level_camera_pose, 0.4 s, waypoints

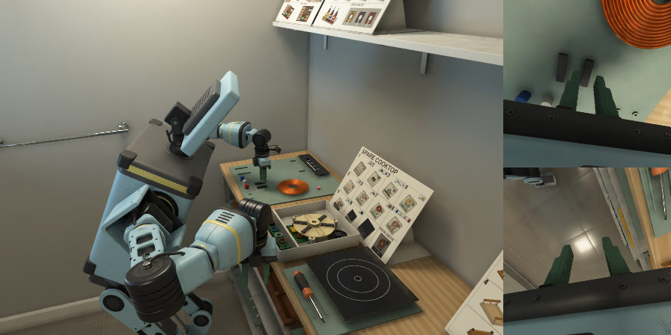R -17 704 807, -1 100 1, 100 1 1, 44. L 22 801 1612, 0 100 0, 26 0 -97, 22. Base. Camera 855, -2 42 91, 100 4 0
R496676452499600501600501501044 L506700653500600500526500403022 B500500500

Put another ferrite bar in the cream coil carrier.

L504708652500600500525500403025
